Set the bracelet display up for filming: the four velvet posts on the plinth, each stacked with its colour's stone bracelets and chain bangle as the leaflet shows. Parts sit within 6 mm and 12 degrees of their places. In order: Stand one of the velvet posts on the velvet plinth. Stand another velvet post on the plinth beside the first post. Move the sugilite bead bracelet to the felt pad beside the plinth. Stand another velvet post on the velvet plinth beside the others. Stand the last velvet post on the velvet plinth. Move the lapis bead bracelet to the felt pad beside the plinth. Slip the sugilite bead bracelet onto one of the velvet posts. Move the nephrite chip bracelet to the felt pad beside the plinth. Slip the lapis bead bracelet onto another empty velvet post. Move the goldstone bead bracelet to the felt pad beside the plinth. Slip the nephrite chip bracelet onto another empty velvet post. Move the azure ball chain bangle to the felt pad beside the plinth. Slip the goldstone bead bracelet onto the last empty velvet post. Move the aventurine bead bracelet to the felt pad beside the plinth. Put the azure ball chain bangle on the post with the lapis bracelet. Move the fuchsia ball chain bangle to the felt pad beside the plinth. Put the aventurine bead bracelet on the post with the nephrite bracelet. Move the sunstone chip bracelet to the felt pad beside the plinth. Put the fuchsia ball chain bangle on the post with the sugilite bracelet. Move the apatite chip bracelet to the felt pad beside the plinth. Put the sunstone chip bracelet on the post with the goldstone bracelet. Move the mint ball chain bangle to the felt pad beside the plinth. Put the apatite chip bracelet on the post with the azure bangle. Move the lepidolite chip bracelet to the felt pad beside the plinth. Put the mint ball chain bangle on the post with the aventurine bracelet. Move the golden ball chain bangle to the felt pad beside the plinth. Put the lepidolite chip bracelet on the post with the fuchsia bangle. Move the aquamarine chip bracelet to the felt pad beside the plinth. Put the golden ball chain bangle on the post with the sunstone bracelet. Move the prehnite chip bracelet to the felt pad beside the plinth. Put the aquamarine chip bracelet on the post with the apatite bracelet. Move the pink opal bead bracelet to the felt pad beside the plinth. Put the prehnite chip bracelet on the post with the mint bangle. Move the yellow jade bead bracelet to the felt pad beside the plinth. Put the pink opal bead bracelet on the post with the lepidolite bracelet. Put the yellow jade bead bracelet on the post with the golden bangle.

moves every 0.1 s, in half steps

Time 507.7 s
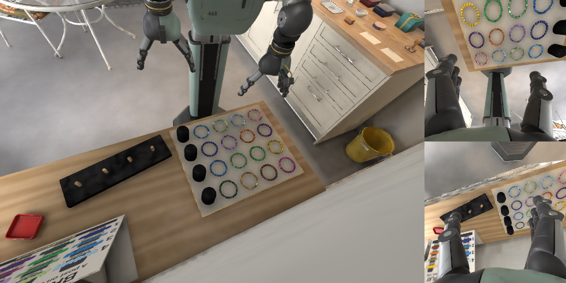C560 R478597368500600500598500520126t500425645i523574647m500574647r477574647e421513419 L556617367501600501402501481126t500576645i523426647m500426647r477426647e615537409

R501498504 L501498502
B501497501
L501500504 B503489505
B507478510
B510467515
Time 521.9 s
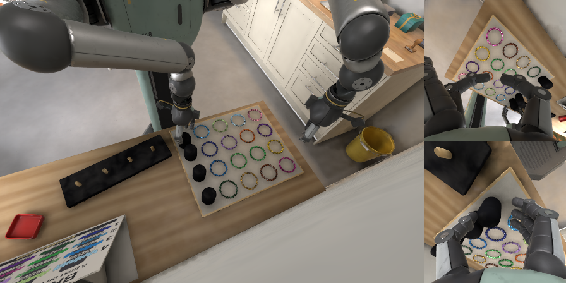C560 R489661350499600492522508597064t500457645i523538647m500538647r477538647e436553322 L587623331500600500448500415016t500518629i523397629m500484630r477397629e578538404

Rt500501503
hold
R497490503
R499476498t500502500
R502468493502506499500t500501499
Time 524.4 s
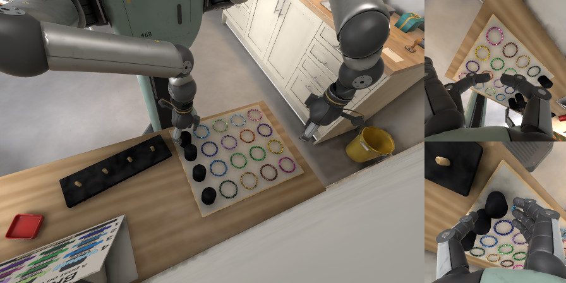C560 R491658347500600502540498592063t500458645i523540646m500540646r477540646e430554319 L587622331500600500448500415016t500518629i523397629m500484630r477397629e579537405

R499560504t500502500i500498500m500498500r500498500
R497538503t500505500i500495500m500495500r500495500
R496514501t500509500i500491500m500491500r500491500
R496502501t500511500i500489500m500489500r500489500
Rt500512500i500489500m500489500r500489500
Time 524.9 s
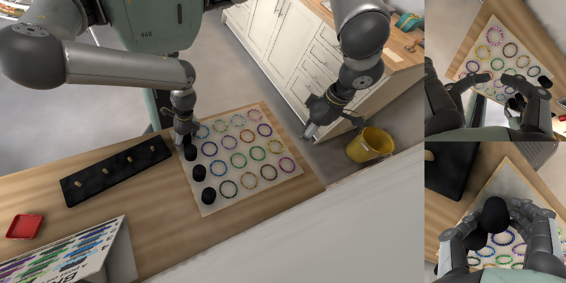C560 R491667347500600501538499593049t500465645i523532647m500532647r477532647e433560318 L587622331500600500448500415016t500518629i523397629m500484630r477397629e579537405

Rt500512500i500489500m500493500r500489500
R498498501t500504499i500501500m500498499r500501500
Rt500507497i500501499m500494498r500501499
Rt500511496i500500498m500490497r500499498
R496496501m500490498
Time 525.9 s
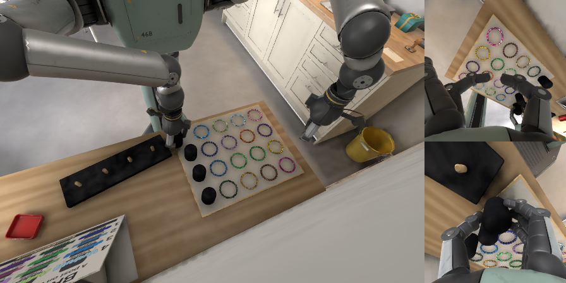C560 R483660342501600501528499596044t500470644i523524646m500532647r477524646e418554317 L587623331500600500448500415016t500518629i523397629m500484630r477397629e579537405

R407466451501468502500e398470505
R408472453501468502500e398480509
R408480453500468500500e395488515
R408488453500468500500e398500518
R405494452501468502500e401508521
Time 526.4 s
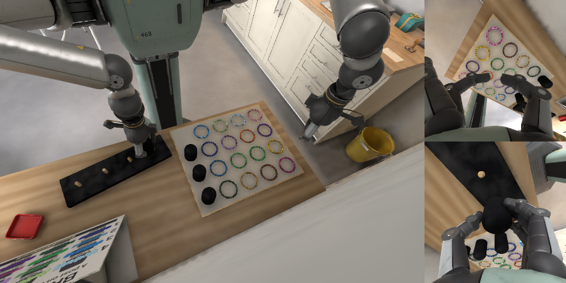C560 R456653327501600501496499600044t500470644i523524646m500532647r477524646e389550320 L587622331500600500448500415016t500518629i523397629m500484630r477397629e579537405

R403498451501468502500e405512526
R405500452500468500500e411516530
R408502453500468500500
R405502452500468500500
R405504452498468501500
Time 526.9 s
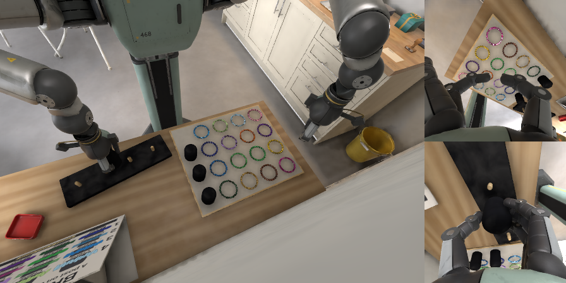C560 R432654315501600502469499595044t500470644i523524646m500532647r477524646e363555330 L586622331500600500448500415016t500518629i523397629m500484630r477397629e579537405

R408506453498468501500
R421506459501472502500e457516527
R438502468501478502500e473508520
R464500483499488503500
R488498496
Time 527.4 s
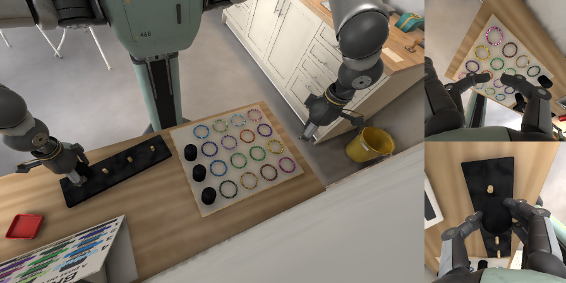C560 R410656303500600502446499584044t500470644i523524646m500532647r477524646e350560338 L586622331500600500448500415016t500518629i523397629m500484630r477397629e579537405

hold
hold
R501498502
hold
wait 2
R501496504
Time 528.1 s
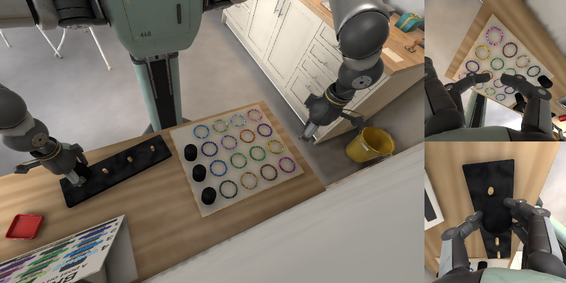C560 R410655303500600501446499584044t500470644i523524646m500532647r477524646e351560337 L586622331500600500448500415016t500518629i523397629m500484630r477397629e579537405

R504496505
hold
hold
hold
R485494488
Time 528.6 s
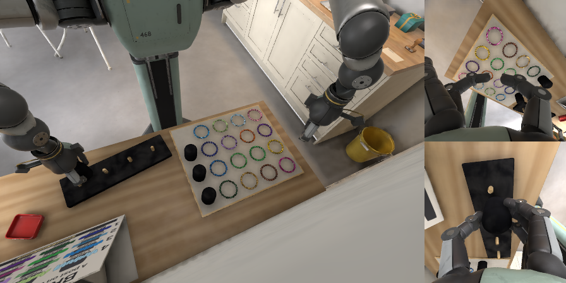C560 R411655303500600501446499584044t500470644i523524646m500532647r477524646e351560337 L586622331500600500448500415016t500518629i523397629m500484630r477397629e579537405

R473494475
R470500474
R476508479
R485516488
R496522499t500508498i500498499m500489497r500498499
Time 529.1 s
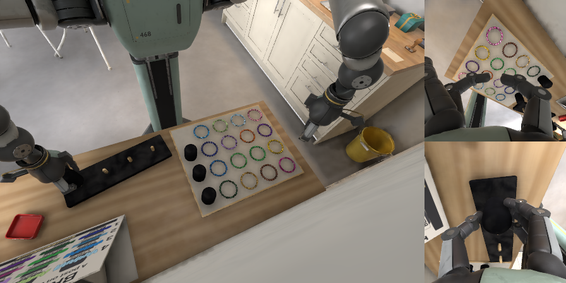C560 R405657297500600501446499584044t500470644i523524646m500532647r477524646e349562338 L586622331500600500448500415016t500518629i523397629m500484630r477397629e579537405

R501528504t500503500i500499500m500496500r500499500
R501528504t500499500i500501500m500501500r500501500e502516493
R501520504e502520493
R499510503i500501500m500501500r500501500e501514496
R499502503i500501500r500501500
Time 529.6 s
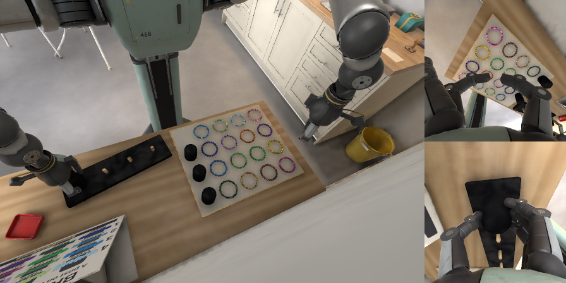C560 R405663297500600501446499584048t500468645i523525646m500534648r477525646e349566337 L586622331500600500448500415016t500518629i523397629m500484630r477397629e579537405

hold
hold
Rt500497500i500504500m500503500r500503500
Rt500496500m500504500r500504500
Rt500496500m500503500
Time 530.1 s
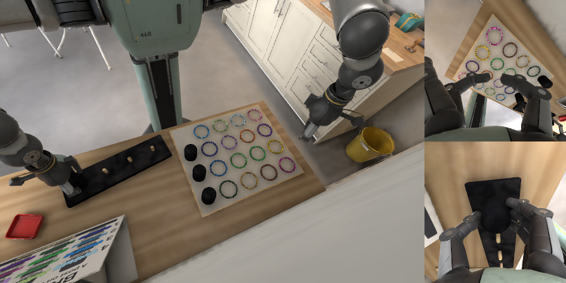C560 R405663297500600501446499584052t500466645i523528646m500536648r477527646e349566337 L586622331500600500448500415016t500518629i523397629m500484630r477397629e579537405

Rt500498500m500501500
Ri500504500m500498499r500504500
Ri500505500r500504500
R501486502t500497500i500507500m500500499r500507500
R503464503t500494501i500509501m500505500r500509501
R518446509500504500500t500493501i500508501m500506500
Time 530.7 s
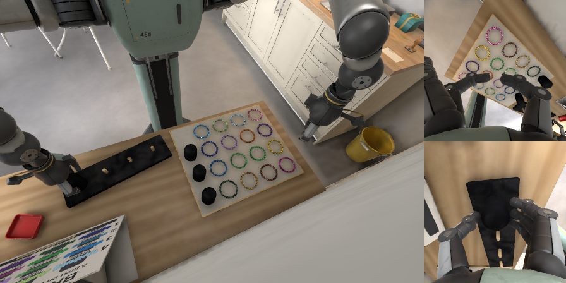C560 R405660297500600501446499584056t500462645i523536646m500537647r477536646e349565338 L586622331500600500448500415016t500518629i523397629m500484630r477397629e579537405

R546440518499512498500t500495500r500505500
R574452530500520500500
R591474537501522502500
R600490538500524500500e572466457
R601498537500524500500
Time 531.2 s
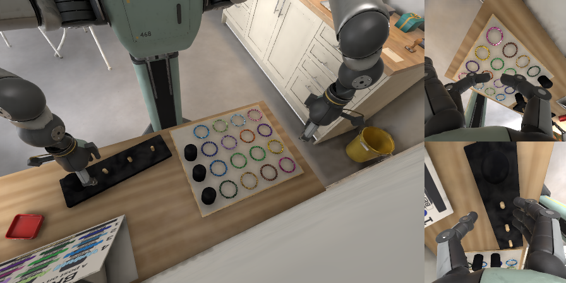C560 R424650305500600501462499592065t500458645i523541647m500541647r477541646e360558331 L586622331500600500448500415016t500518629i523397629m500484630r477397629e579537405

R602498539497524499500
R601498542499524498500
R601498542499526498500e593484464
R602498539499526498500e604484469
R600498538500524500500
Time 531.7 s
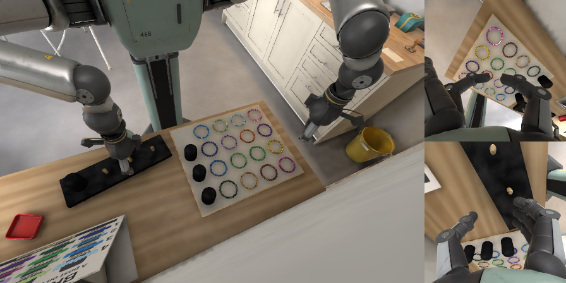C560 R452650315500600500484500599065t500457645i523541647m500541647r477541646e384552321 L586622331500600500448500415016t500518629i523397629m500484630r477397629e579537405

R600500538500524500500
R602500539499524498500
R600502538499524498500
R600504540499524498500e605502498
R600504540499524498500
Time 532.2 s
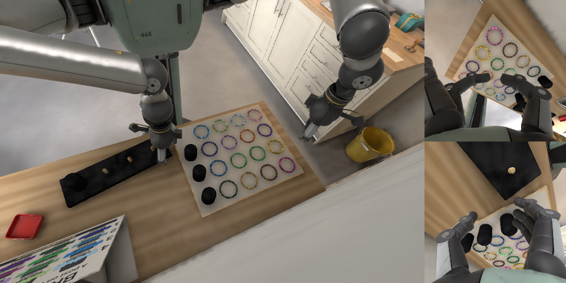C560 R480651325500600501507499600065t500457645i523541647m500541647r477541646e412552317 L587622331500600500448500415016t500518629i523397629m500484630r477397629e579537405

R591504537497522499500
R574504530497518499500
R551502521499512498500
R523500511
R506498504
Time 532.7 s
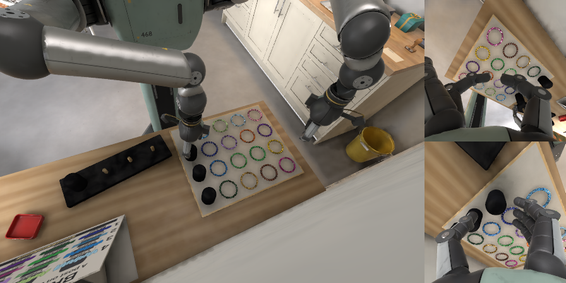C560 R498652332500600500521500598065t500457645i523541647m500541647r477541646e430555319 L587623331500600500448500415016t500518629i523397629m500484630r477397629e579537405

hold
R496498501500500500500
hold
hold
hold
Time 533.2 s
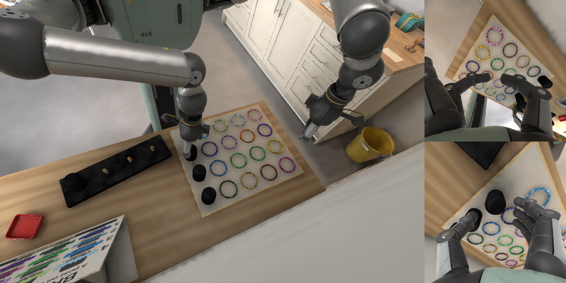C560 R498652332500600500521500598065t500457645i523541647m500541647r477541646e430555319 L587622331500600500448500415016t500518629i523397629m500484630r477397629e579537405

hold
R494500500
hold
R496498499
hold
hold
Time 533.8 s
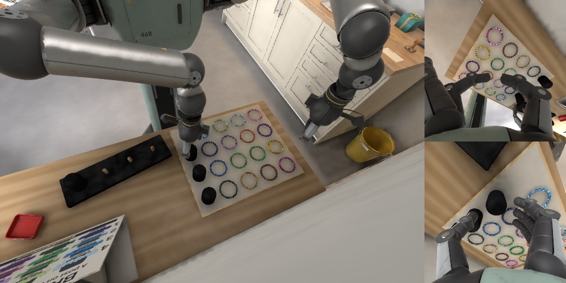C560 R498652332500600500521500598065t500457645i523541647m500541647r477541646e430555319 L587622331500600500448500415016t500518629i523397629m500484630r477397629e579537405

R499524503
R499550504
R499564504
R498562501t500502500i500498500m500498500r500498500e513536495
R498538501t500505500i500495500m500495500r500495500e510522499
